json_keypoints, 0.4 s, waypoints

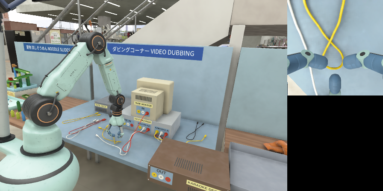R 370 -104 45, -1 0 -100, 56 -83 0, 25, tips 0 -20 132, 18 10 133, -18 10 133. Base. Camera -439 -662 622, 86 41 -29, 44 -90 4
{"arm": {"points": [370.8, -103.6, 165.5, 357.4, -85.0, 45.5, 382.9, -122.5, 45.4], "thumb": [0.0, -20.3, 132.5], "index": [17.8, 10.5, 132.8], "middle": [-18.3, 10.4, 132.9]}, "base": [0.0, 0.0, 0.000]}

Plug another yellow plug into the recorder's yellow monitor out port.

{"arm": {"points": [388.5, -62.0, 194.5, 368.2, -51.7, 74.5, 408.0, -73.3, 74.5], "thumb": [0.0, -20.6, 132.6], "index": [18.0, 10.7, 132.2], "middle": [-17.9, 10.2, 132.4]}}
